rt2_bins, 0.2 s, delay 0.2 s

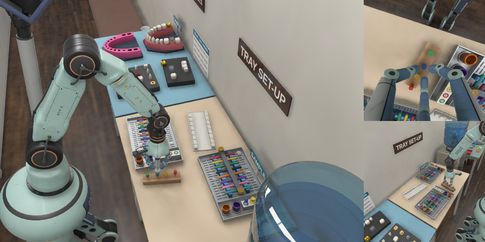R 346 16 71, -7 -8 -99, 8 99 -8, 22, tips 0 -19 146, 17 9 147, -17 10 147. Base. Camera 319 -925 1168, 10 73 -67, 99 -15 -2

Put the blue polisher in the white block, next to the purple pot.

0 128 127 119 130 127 128 214 128 128 128 128 128 128 128 128 128 128 128 128
